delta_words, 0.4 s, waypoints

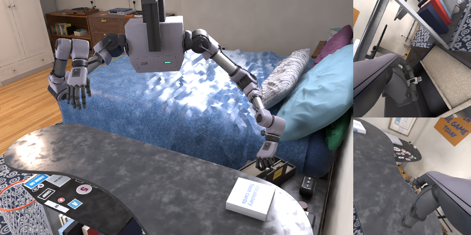R -417 540 1179, 0 100 0, -1 0 -100, 96, tips 15 -12 123, 26 105 124, 5 106 125, -16 106 122, -40 102 103. L 378 935 1148, 20 95 -26, 79 0 61, 4, tips 15 -32 108, 22 -58 109, 5 -45 63, -12 -42 56, -28 -40 51. Base. Camera 1621, -3 48 88, 100 5 0

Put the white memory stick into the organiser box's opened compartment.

R right 0 L right 3 down 56 near 4 tipnear 2 tipright 1 close 4t502496499i500506497m500500501r500499499l500499500 B500500500
